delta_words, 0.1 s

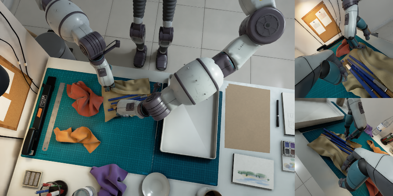R -179 1006 411, -4 95 30, 16 31 -94, 30, tips 21 32 153, 30 83 154, 6 83 154. L -82 1004 236, -5 100 0, 100 5 -7, 0, tips 21 -52 154, 30 -64 155, 6 -64 154. Base. Camera 1038, 1 96 29, 100 -1 0

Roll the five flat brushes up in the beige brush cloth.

R right 1 away 13 tipaway 0 close 1t500501500i500500500m500500500 L right 0t501486495i500510496m500504498 B500500500
